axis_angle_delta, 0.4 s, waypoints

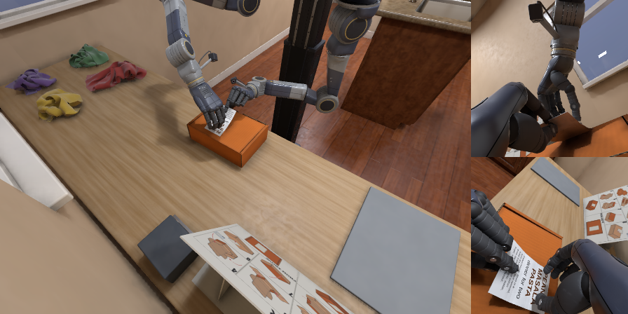R 508 -25 120, 0 0 -100, 15 99 0, 31, tips 15 24 124, 21 70 126, 4 70 125, -13 71 122, -28 72 109. L 440 -25 119, 92 5 -38, -37 -15 -92, 0, tips 15 -44 122, 17 -52 126, 6 -45 62, -10 -43 56, -22 -41 51. Base. Camera 907 396 638, -47 -39 -79, -61 79 -2

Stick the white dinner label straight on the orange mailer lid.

right position: -0.1 -0.1 -3.0; rotation: -0.81 0.58 0.10 0.2; thumb: 0.0 0.0 0.0; middle: 0.0 0.0 0.0; little: 0.0 0.1 0.0
left position: -0.2 -0.2 -0.3; rotation: 0.44 -0.90 0.00 0.5; thumb: 0.6 -2.9 -1.7; index: 1.0 4.3 -3.0; middle: 0.0 0.0 0.0; ring: 0.0 0.0 0.0; little: 0.0 0.0 0.0
base: 0.0 0.0 0.0
